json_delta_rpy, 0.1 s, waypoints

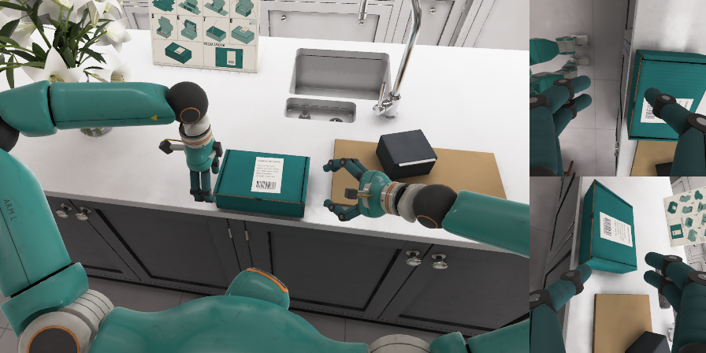R 406 -135 195, 48 68 -55, 74 1 67, 59, tips 0 -39 146, 12 38 147, -12 38 147. L 390 133 188, 1 0 -100, 100 0 1, 60, tips 0 39 145, 12 -38 146, -12 -38 146. Base. Camera -50 -88 824, 59 13 -80, 15 -99 -5

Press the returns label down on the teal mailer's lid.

{"right": {"position": {"x": 1.1, "y": 0.4, "z": 0.0}, "thumb": {"thumb_x": 0.0, "thumb_y": -0.6, "thumb_z": 0.0}, "index": {"index_x": 0.0, "index_y": 0.4, "index_z": 0.0}, "middle": {"middle_x": 0.0, "middle_y": 0.6, "middle_z": -0.1}}, "left": {"position": {"x": -9.6, "y": 14.1, "z": 7.3}, "rotation": {"roll": 0.0, "pitch": 0.5, "yaw": 0.4}, "thumb": {"thumb_x": 0.0, "thumb_y": 1.3, "thumb_z": 0.1}, "index": {"index_x": 0.0, "index_y": -0.3, "index_z": 0.0}, "middle": {"middle_x": 0.0, "middle_y": -0.2, "middle_z": -0.2}}, "base": {"forward": -0.4, "left": 0.2, "turn_left": 0.0}}
